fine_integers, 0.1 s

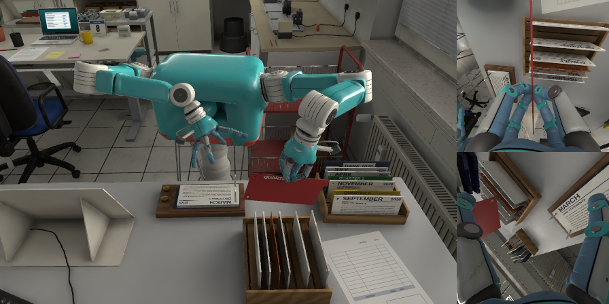R 399 126 977, 23 56 -80, -95 -3 -30, 126, tips 0 -95 108, 94 0 109, 0 95 109, -96 0 108. L 510 338 1004, -1 -23 -97, 50 84 -20, 1, tips 0 7 123, 8 0 122, 0 -8 122, -7 0 123. Base. Camera 1230 325 1583, -80 -17 -57, -19 98 -2
39852,12594,97670,-18822,16649,2767,12610,0,-9487,10760,9380,0,10948,0,9500,10870,-9564,0,10849,50954,33792,100406,8009,29665,-3492,139,0,677,12278,830,0,12201,0,-802,12212,-715,0,12303,0,0,0

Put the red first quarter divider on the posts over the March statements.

40167,13210,97884,-18902,15311,3115,12610,0,-9543,10740,9478,0,10859,0,9487,10916,-9600,0,10821,49708,32459,100364,11880,27881,-3946,0,0,-312,11711,-344,0,11510,-100,491,11422,595,0,11566,-1,0,-2
